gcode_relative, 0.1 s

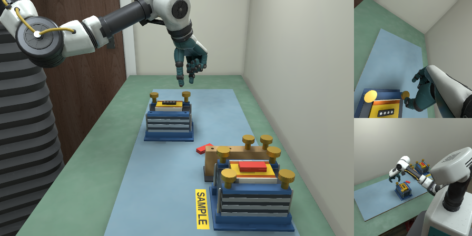R 501 -393 154, -8 -13 -99, 84 53 -14, 29, tips 15 17 125, 15 79 126, 6 44 75, -10 40 66, -21 39 60. Base. Camera 97 -1089 398, 43 80 -41, 88 -48 -1

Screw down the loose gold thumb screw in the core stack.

G91 G1 X-1.6 Y-3.8 Z-4.3 A1.4 B-1.0 C3.0 S24.9
M100 (thumb) 0.0 8.1 0.0
M100 (index) 1.0 -7.4 -0.9
M100 (middle) 0.0 0.0 -1.0
M100 (ring) 0.0 0.0 -2.7
M100 (little) -0.3 0.0 -2.0
